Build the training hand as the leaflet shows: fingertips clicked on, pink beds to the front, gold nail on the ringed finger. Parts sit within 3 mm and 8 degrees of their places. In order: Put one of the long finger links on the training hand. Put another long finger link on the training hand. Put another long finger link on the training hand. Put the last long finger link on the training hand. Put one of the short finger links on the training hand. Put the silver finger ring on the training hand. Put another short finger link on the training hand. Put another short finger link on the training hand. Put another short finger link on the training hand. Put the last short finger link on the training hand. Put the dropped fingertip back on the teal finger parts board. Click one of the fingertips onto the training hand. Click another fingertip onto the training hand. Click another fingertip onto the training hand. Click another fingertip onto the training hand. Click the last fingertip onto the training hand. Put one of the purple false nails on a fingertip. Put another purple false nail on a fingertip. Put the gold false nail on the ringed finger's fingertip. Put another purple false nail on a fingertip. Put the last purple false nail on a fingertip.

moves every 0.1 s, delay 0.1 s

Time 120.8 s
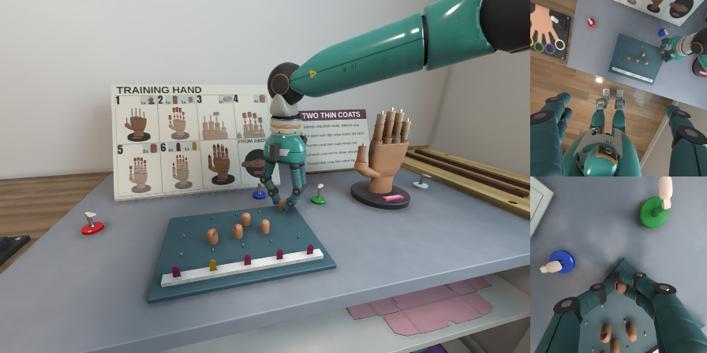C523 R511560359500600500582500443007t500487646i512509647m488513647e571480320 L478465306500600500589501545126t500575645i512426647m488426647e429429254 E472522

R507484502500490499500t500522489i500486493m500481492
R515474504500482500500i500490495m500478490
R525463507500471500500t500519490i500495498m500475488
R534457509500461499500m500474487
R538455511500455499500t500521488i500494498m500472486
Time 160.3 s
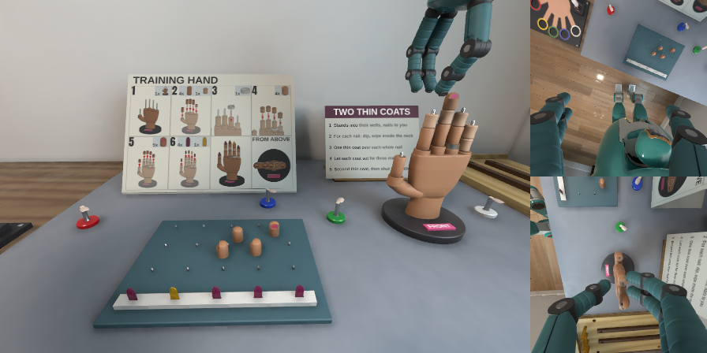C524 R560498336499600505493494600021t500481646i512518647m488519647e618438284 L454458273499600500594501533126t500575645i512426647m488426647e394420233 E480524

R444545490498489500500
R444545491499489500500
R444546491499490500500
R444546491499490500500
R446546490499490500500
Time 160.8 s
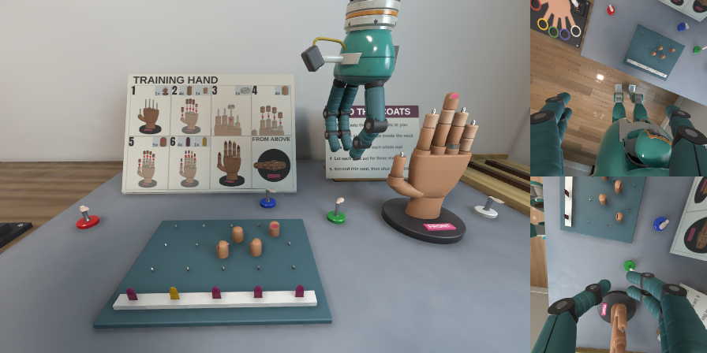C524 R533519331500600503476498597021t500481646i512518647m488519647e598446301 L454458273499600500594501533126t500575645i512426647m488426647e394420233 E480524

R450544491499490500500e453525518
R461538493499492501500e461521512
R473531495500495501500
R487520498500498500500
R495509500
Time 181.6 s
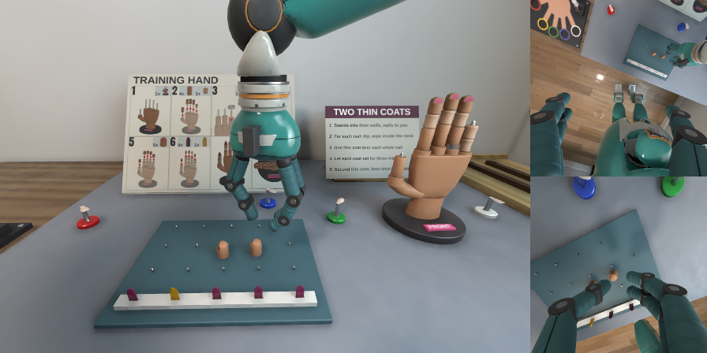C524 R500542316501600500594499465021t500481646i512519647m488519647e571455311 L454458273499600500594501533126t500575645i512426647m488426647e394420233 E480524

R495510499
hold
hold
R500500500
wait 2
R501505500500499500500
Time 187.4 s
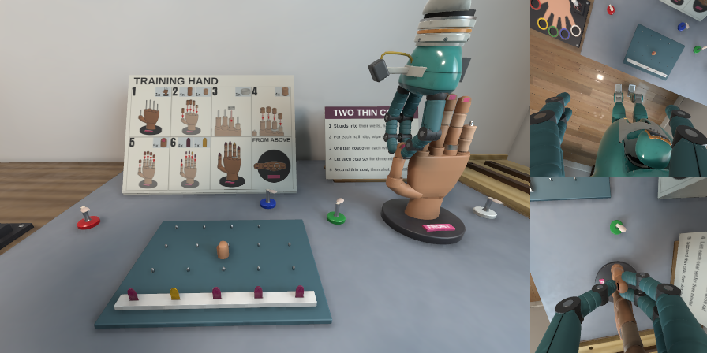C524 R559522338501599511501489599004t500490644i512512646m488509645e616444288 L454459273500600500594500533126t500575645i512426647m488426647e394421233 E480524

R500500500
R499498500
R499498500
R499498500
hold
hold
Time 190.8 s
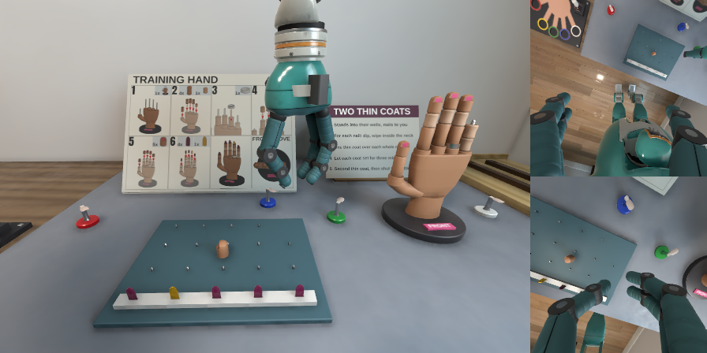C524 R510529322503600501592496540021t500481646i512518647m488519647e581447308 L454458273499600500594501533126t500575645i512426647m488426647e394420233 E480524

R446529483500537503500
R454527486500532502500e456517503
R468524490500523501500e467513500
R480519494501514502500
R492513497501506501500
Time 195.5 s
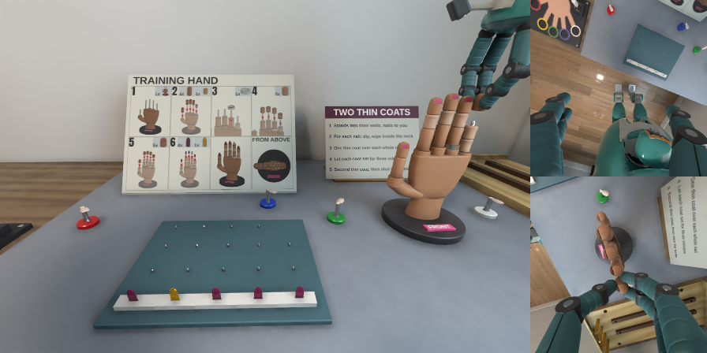C524 R585503339501600504522496597005t500490644i512510646m488512646e626439274 L454459273500600500594501533126t500575645i512426647m488426647e394421233 E480524

hold
hold
hold
hold
R500502500502502500500
R500504501503503500500
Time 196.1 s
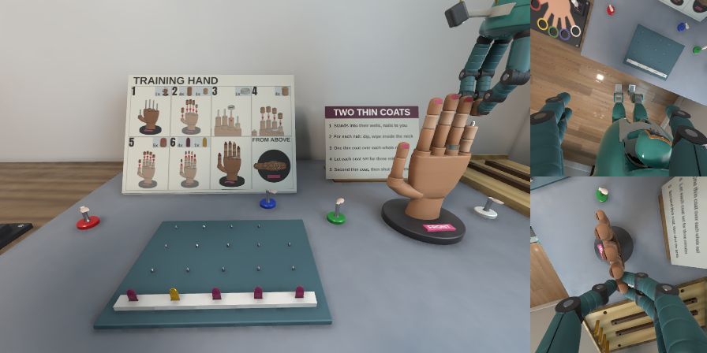C524 R585505339502600504522496597005t500490644i512510646m488512646e626439274 L454459273500600500594501533126t500575645i512426647m488426647e394421233 E480524

R500505501502502500500
R500506500
R500506500
R500505500
R500506500
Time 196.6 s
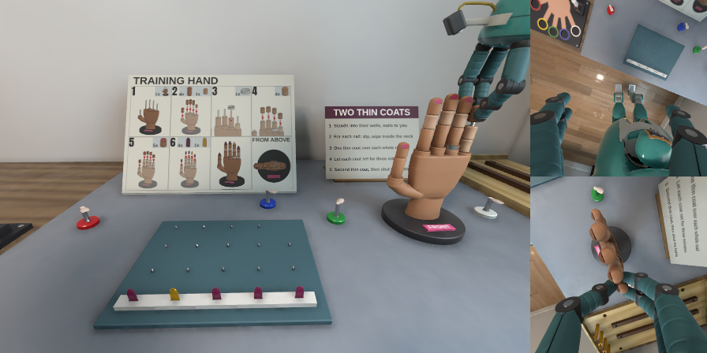C524 R585507339502600507525493597004t500490644i512510646m488512646e627440273 L454459273500600500594501533126t500575645i512426647m488426647e394421233 E480524

R500507501
R500509501
R500510501
R500510500
R500508501
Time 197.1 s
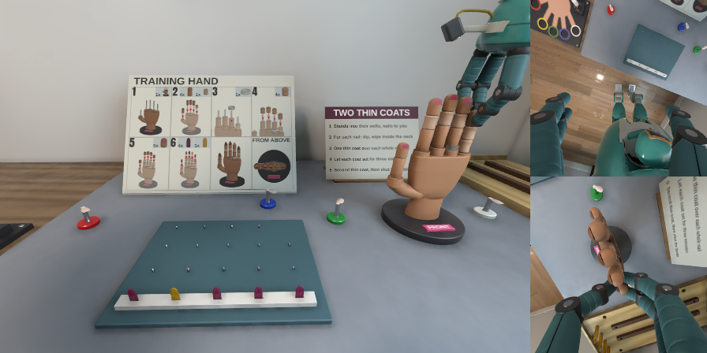C524 R586509339502600507525492597004t500490644i512510646m488512646e627440274 L454459273500600500594500533126t500575645i512426647m488426647e394421233 E480524

R500508501
hold
R500505501
R500502501t500528483m500477489
R500500501
R500498500
hold
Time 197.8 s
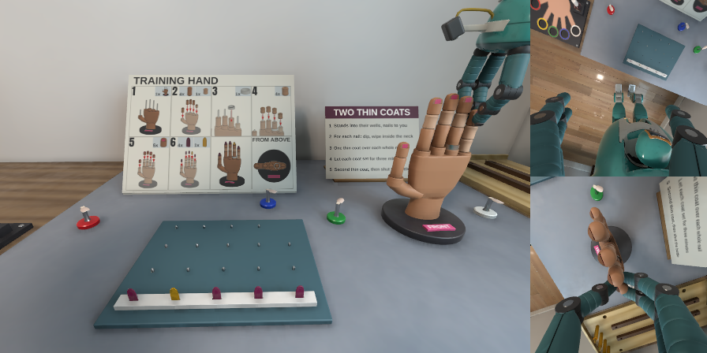C524 R586509339502600507525493597004t500490644i512510646m488512646e627440274 L454459273500600500594501533126t500575645i512426647m488426647e394421233 E480524

R500498501
hold
hold
R499500501
R499501500t500522489i500483492m500482492
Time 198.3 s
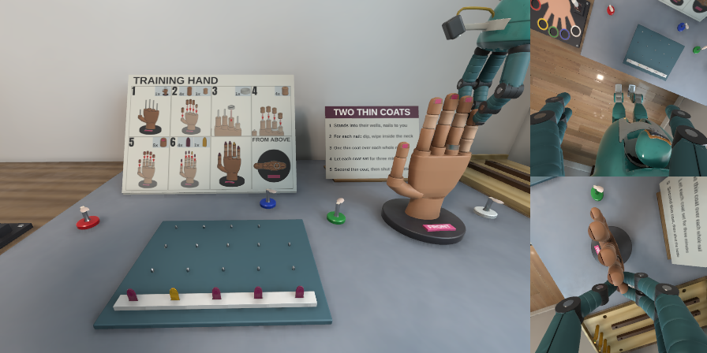C524 R586509339502600507525493597004t500490644i512510646m488512646e627440273 L454458273499600500594501533126t500575645i512426647m488426647e394420233 E480524

R500501500t500508497i500494498m500493498
Rt500499500i500501500m500501500
R500502500t500498500i500502500m500502500
Rt500497500i500503500m500503500
Rt500497500i500504500m500504500
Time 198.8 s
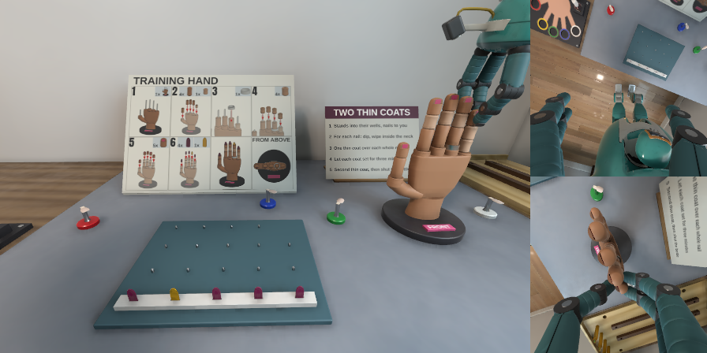C524 R586509339502600507525493597009t500487645i512512646m488514647e627440273 L454459273500600500594501533126t500575645i512426647m488426647e394421233 E480524

Rt500495500i500506500m500505500
Rt500495500i500505500
Ri500503500m500502500
hold
hold
Rm500499500
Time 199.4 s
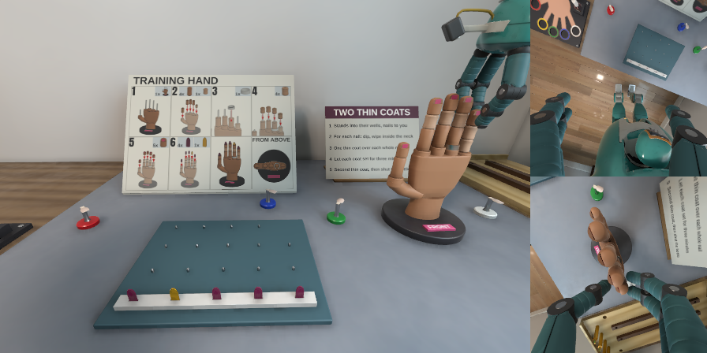C524 R585509339502600507525493597021t500481645i512518646m488519647e627440273 L454459273500600500594501533126t500575645i512426647m488426647e394421233 E480524

R500499500
R500497500
R500493500
R499484500500501500500
R496474498
R488467493500503500500
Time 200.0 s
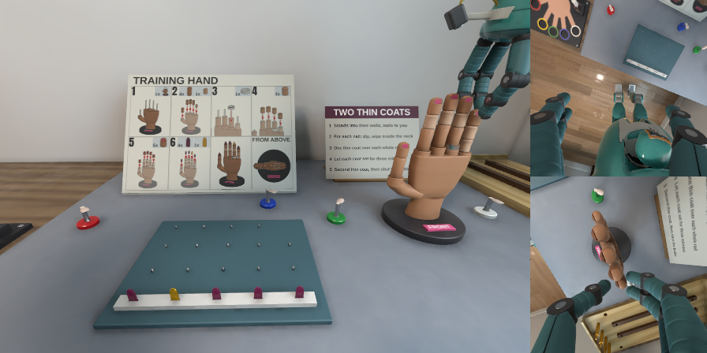C524 R585505339502600507525493596021t500481645i512518646m488518647e627440273 L454459273500600500594501533126t500575645i512426647m488426647e394421233 E480524

R479467486499505500500t500503500i500497500m500497500e496491500
R467477479499508500500t500505499i500496499m500495499
R457491474498510500500t500502500i500498500m500498500
R452511471498511500500t500505498i500495498m500495498
R451527470498512501500t500512495i500490497m500490496
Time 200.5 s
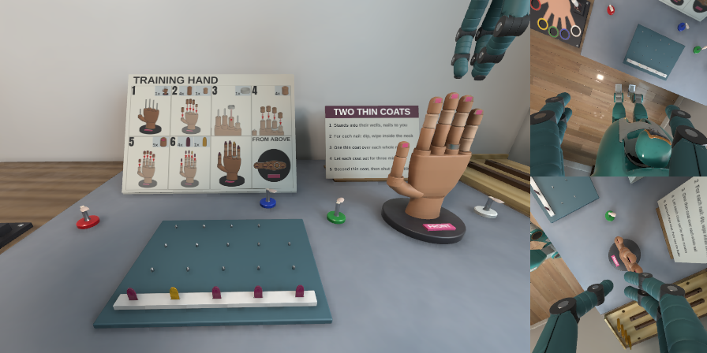C524 R569492329503600506538494592014t500484645i512516646m488515646e624436275 L454458273499600500594501533126t500575645i512426647m488426647e394420233 E480524

R451538470498512501500t500501500i500499500m500498500
R451543470498512501500t500495503i500504502m500504502
R451546470499512501500e473508531
R451546470499512502500i500503501e466511533
R451545471499512502500e459516535
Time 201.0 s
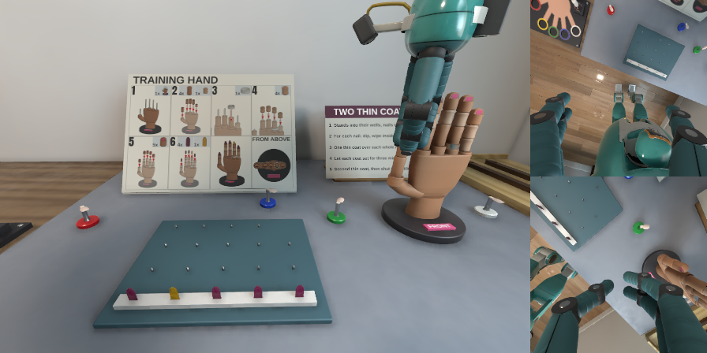C524 R542514312503600503557496582013t500484645i512515646m488514646e613439289 L454458273499600500594501533126t500575645i512426647m488426647e394420233 E480524

R452546470499512502500e455521534
R453546471499512502500e452526531
R456544473499511502500e451529526
R466538479499508501500e460528518
R477531486499506501500e472523511
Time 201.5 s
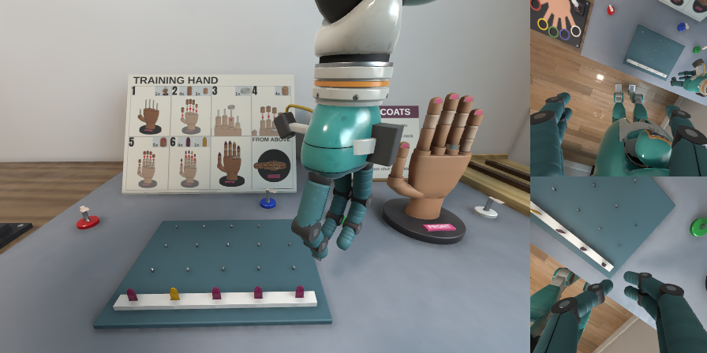C524 R517539297501600500573499569015t500484646i512515646m488515647e588451306 L454459273499600500594501533126t500575645i512426647m488426647e394420233 E480524

R488519493
R496510497
R499503500
hold
hold
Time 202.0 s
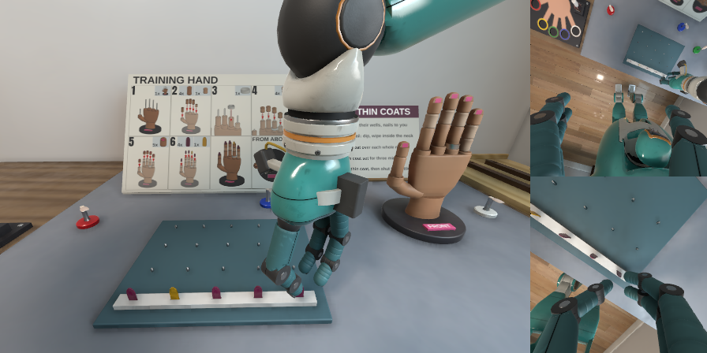C524 R512546294500600500575500566015t500484646i512515646m488515647e580458310 L454458273499600500594501533126t500575645i512426647m488426647e394420233 E480524

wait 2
R501504500
R501508500
R501509500
R500508500t500505500i500496500m500496500
R500506500t500506500m500495500
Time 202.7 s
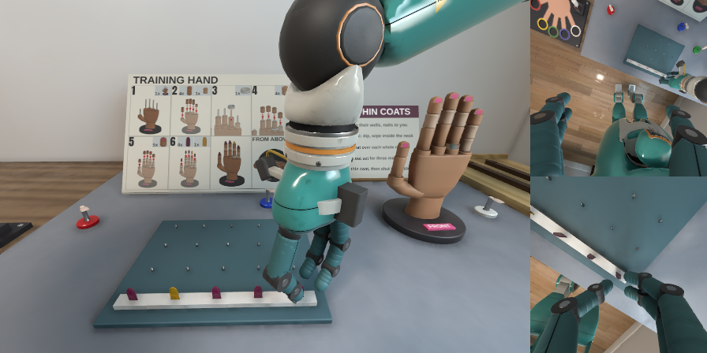C524 R513549294500600500575500566015t500484646i512515646m488515647e580460310 L454458273500600500594501533126t500575645i512426647m488426647e394420233 E480524

R500504500t500506500i500495500m500495500
Rt500506500i500495500m500495500
Rt500506500i500495500m500495500
Ri500495500m500495500
Rt500501500i500498500m500498500
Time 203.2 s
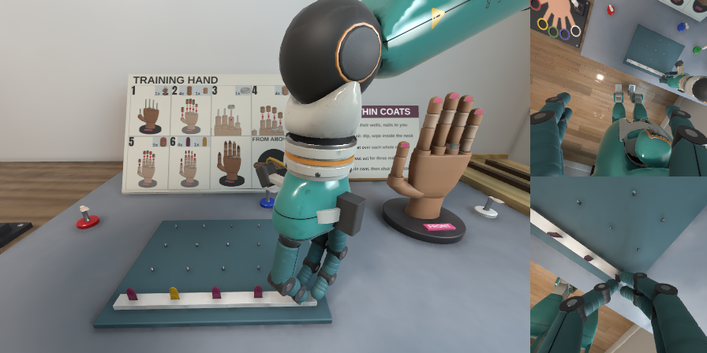C524 R513551294500600500575500566000t500492646i512509647m488508647e579461310 L454458273500600500594501533126t500575645i512426647m488426647e394420233 E480524

Rt500504498i500497499m500497499
Rt500507497i500495498m500495498
Rt500509496i500494497m500493497
Ri500494497
Ri500494497
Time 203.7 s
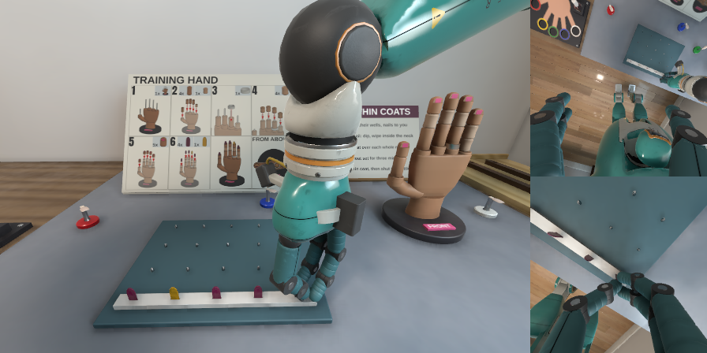C524 R513551294500600500575500566000t500496645i512506646m488505646e579461310 L454458273500600500594501533126t500575645i512426647m488426647e394420233 E480524

R500498500
R502494501501501500500i500494498
R508484505
R516474511502500500500
R527464518503500500500
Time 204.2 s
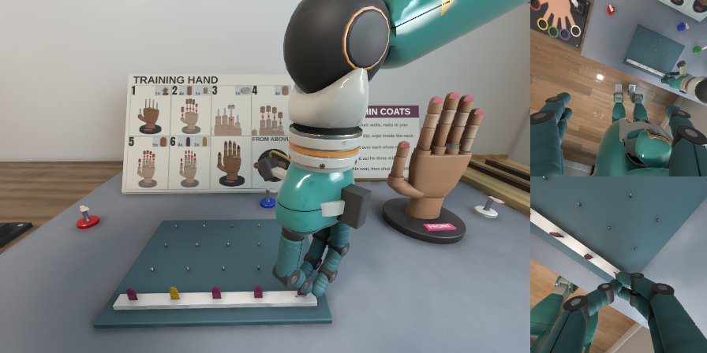C524 R514547295500600501576500565000t500496645i512506646m488504646e582459309 L454458273500600500594501533126t500575645i512426647m488426647e394420233 E480524

R536458523503501500500
R541455526503501500500
R543454527504501500500e547469467
R542454527504501500500
R542454528504501500500
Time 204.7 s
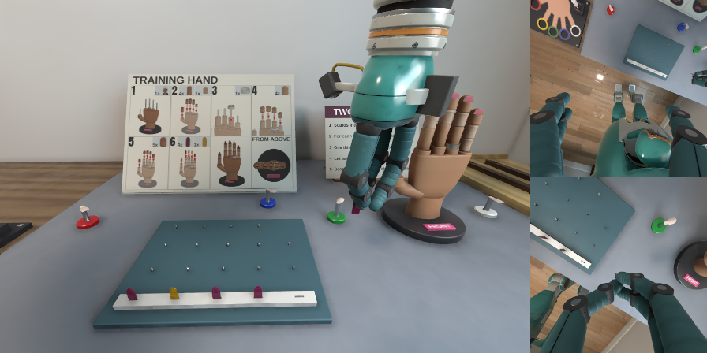C524 R533525308499600507577496564000t500496645i512505646m488504646e605443297 L454458273500600500594500533126t500575645i512426647m488426647e394420233 E480524

R543455529504501499500
R543455528504501499500
R543455528504501500500
R543456528505502500500i500494497
R541466526504501499500
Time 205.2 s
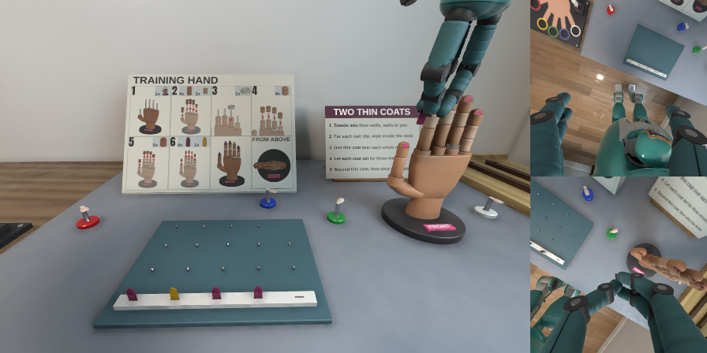C524 R557500323499599515578491562000t500496645i512505646m488504646e622436278 L454458273500600500594500533126t500575645i512426647m488426647e394421233 E480524

R537477525504501499500
R528493519503501500500
R518504512502501500500
R509508506
R503506503501500499500
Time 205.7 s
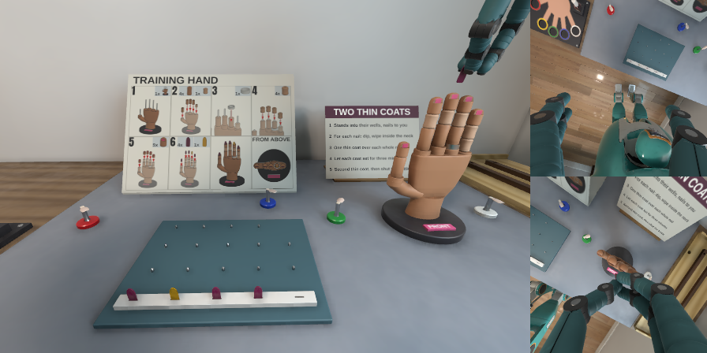C524 R574491334499598520579488560000t500496645i512505646m488504646e628436270 L454458273500600500594501533126t500575645i512426647m488426647e394421233 E480524

hold
R499501500
hold
hold
hold
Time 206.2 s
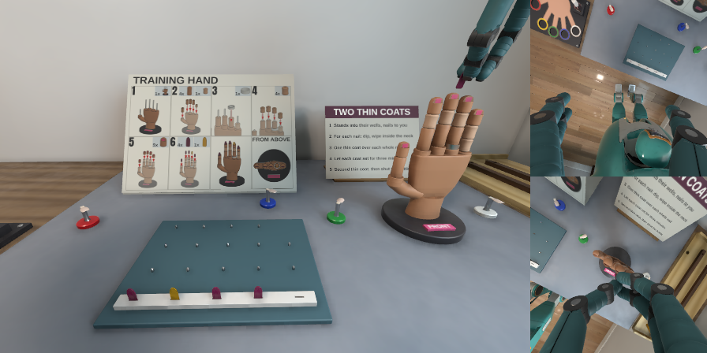C524 R575492335500598521579487560000t500496645i512505646m488504646e628437270 L454458273500600500594501533126t500575645i512426647m488426647e394420233 E480524

R500502500499500498500
R500504501497500497500
R500505501
R500505502499500499500
R500505503
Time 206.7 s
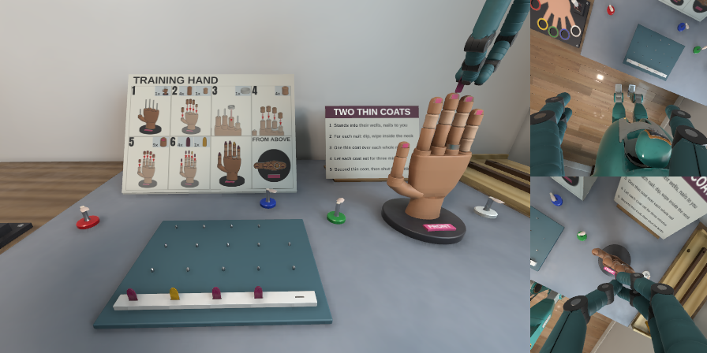C524 R575494335503598519579486560000t500496645i512505646m488504646e627437272 L454458273500600500594501533126t500575645i512426647m488426647e394420233 E480524

R500503504
hold
hold
hold
R501501500
